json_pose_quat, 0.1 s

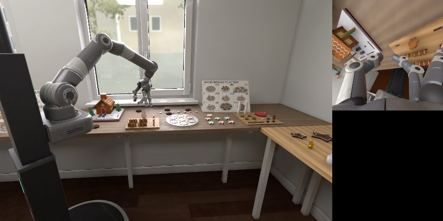R 626 140 160, -32 29 -90, 6 -94 -32, 22, tips 0 -24 175, 30 124 158, 0 21 178, -30 124 157. Base. Camera -187 -871 505, 71 62 -32, 66 -76 -1
{"arm": {"position": [0.626, 0.140, 0.160], "rotation": [0.158, -0.973, -0.054, 0.157], "gripper": 0.022, "thumb": [0.000, -0.024, 0.175], "index": [0.030, 0.124, 0.158], "middle": [0.000, 0.021, 0.178], "ring": [-0.030, 0.124, 0.157]}, "base": [0.000, 0.000, 0.000]}

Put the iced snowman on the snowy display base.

{"arm": {"position": [0.630, 0.112, 0.155], "rotation": [0.139, -0.969, 0.075, 0.189], "index": [0.030, 0.125, 0.157]}}
